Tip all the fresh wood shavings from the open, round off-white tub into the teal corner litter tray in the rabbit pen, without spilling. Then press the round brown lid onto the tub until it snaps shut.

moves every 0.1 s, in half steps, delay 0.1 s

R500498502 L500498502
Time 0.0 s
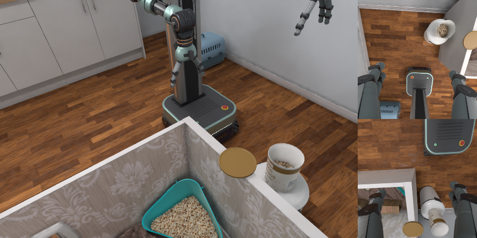C542 R494630467500600500583500556126t500425646i512574647m488574647e449557531 L605583462500600501418500443126t500575645i512426647m488426647e576528535

Rt500498499i500503499m500503499
Rt500490494i500510495m500510495
Rt500481487i500520488m500520488 L500498504
Rt500477483i500524484m500524484
Rt500482485i500520486m500520486
hold
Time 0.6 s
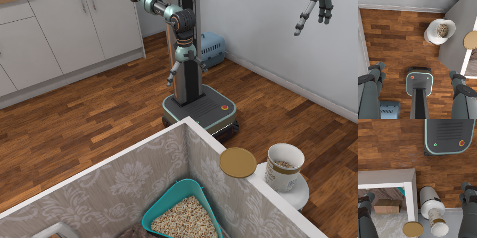C542 R494630467500600500583500556126t500405632i512594635m488594635e449557531 L605583462500600501418500443126t500575645i512426647m488426647e576529535

hold
hold
R502496500t500500501i500499500m500499500
R511490493496498498500t500509508i500490506m500490506
R522482484493498493500t500512510i500487508m500487508
R539470470487496487500t500512509i500487508m500487508
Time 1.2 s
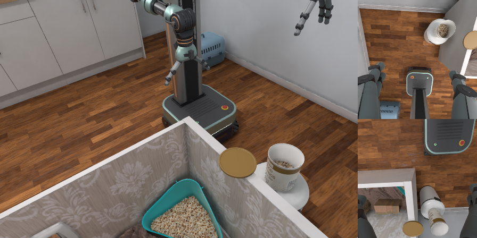C542 R495629466501600499582500557126t500403630i512596632m488596632e450557531 L605583462500600501418500443126t500575645i512426647m488426647e576529535

R553460457484494484500t500502502i500499501m500499501
R564452450482494482500t500510506i500492504m500492504
R566448449480494480500t500503503i500495504m500495504
R570444445478492478500t500504503i500495504m500495504
R568444447478492478500t500501501i500499501m500499501
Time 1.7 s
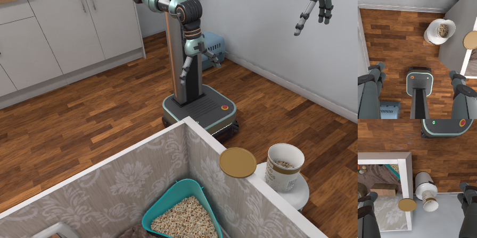C542 R509619454516598485579497561126t500414638i512586639m488586639e454558528 L605583462500600501418500443126t500575645i512426647m488426647e576528535

R568442447478494478500t500515507i500488505m500488505
R568442447478494478500t500501501i500499500m500499500
R570440447478494478500
R568442449478492480500i500505498m500505498
R568438449478492480500
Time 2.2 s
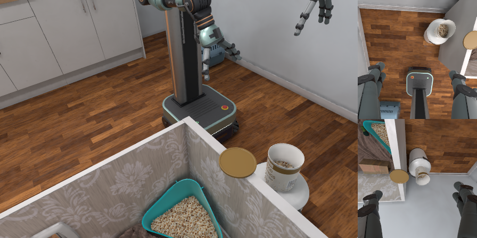C542 R530602437538586466573494568126t500417641i512582641m488582641e464558521 L605583462500600500418500443126t500575645i512426647m488426647e576529535

R564440450478494480500
R566440451478494478500
R565438453478494480500
R568436451478494480500
R567436453478494480500
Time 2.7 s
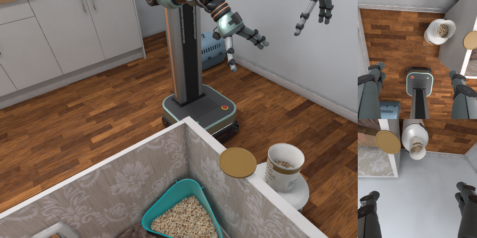C542 R547587423554571455569495573126t500415640i512584641m488584641e471557515 L605583462500600500418500443126t500575645i512426647m488426647e576529535

R565436455478496480500
R565434455478496480500
R565434457478494480500
R562436460478496480500
R554444465482498482500
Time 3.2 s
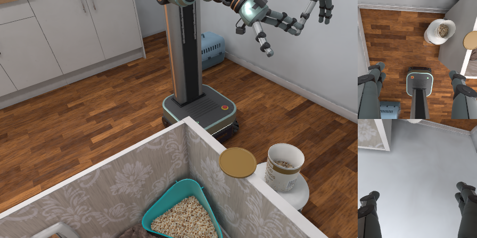C542 R567568409569547445564498577126t500415640i512584641m488584641e484553506 L606583462500600500418500443126t500575645i512426647m488426647e576529535

R543454472485498486500
R530466481489498491500
R517478490492498495500
R508488497
hold
